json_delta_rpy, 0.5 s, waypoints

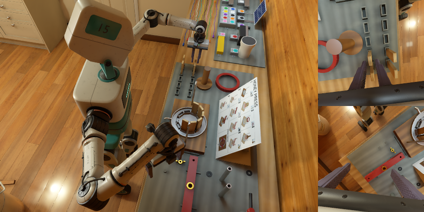R 360 -360 319, 0 0 -100, 79 61 0, 128. L 509 447 160, 0 0 -100, -99 13 0, 27. Base. Camera 365 -685 1178, -5 58 -81, 100 9 0

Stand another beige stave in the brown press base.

{"right": {"position": {"x": 0.1, "y": 0.3, "z": 0.1}}, "left": {"position": {"x": 3.9, "y": -2.9, "z": -38.3}, "grip": 0.16}}
